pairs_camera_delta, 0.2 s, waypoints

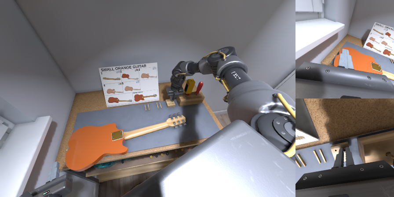R 189 3 919, -2 60 80, 98 -13 12, 8. L -365 267 468, -45 -47 76, 88 -35 31, 0. Base. Camera 749, 0 -66 -75

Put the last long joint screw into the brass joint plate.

R: position x=+0 y=-2 z=-2 grip=-7 | L: position x=+0 y=+0 z=+0 | base forward=+0 left=+0 turn_left=+0.0
